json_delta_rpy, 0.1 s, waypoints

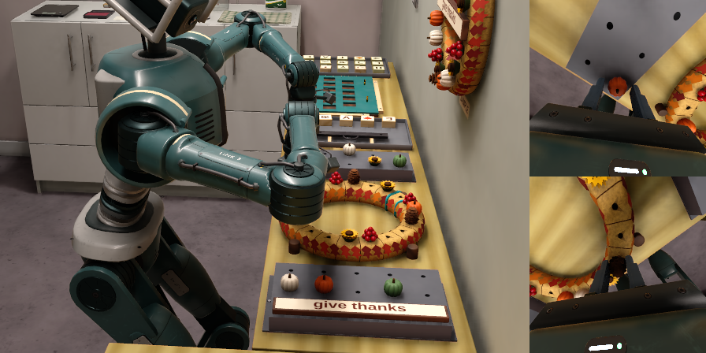R 323 -67 70, 0 0 -100, -49 -87 0, 28. L 315 264 56, 0 0 -100, 43 -90 0, 46. Base. Camera 359 -1385 769, -7 90 -43, 100 8 0

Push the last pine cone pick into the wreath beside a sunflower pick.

{"right": {"position": {"x": 0.0, "y": 0.0, "z": -22.0}, "rotation": {"roll": 0.0, "pitch": -0.1, "yaw": -0.5}, "grip": 0.00}, "left": {"position": {"x": 0.0, "y": 0.0, "z": -6.0}, "rotation": {"roll": -0.3, "pitch": 0.3, "yaw": 0.4}}, "base": {"forward": -0.5, "left": -0.1, "turn_left": 0.0}}
